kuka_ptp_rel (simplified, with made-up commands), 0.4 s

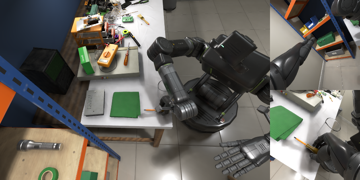R joints 147 10 -110 84 118 -115 -161, 560 -102 767, 22 -8 -97, -61 -79 -7, 27, tips 16 24 124, 20 66 125, 4 66 124, -12 63 120, -28 65 110. L joints 138 74 -75 128 78 -64 42, 558 227 879, 39 -14 -91, -85 31 -42, 30, tips 56 -104 75, 27 -144 97, 5 -154 101, -18 -145 98, -39 -121 88. Torso joints 21. Camera 847 72 1530, -30 -42 -86, -74 67 -7

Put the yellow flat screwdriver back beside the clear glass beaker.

R: PTP_REL {A1 0.11, A2 -0.05, A3 0.11, A4 -0.05, A5 0.12, A6 -0.13, A7 0.05}
R: GRIP(35.2)
R: SET_thumb({thumb_x -0.6, thumb_y 1.4, thumb_z -0.2})
R: SET_index({index_x 1.0, index_y 0.3, index_z 0.0})
R: SET_middle({middle_x 0.0, middle_y 3.7, middle_z 0.0})
R: SET_ring({ring_x -1.5, ring_y 6.1, ring_z 0.8})
R: SET_little({little_x 0.0, little_y 3.5, little_z 0.1})
L: PTP_REL {A1 0.04, A2 -0.06, A3 0.03, A4 -0.02, A5 0.01, A6 -0.05, A7 0.01}
L: GRIP(30.5)
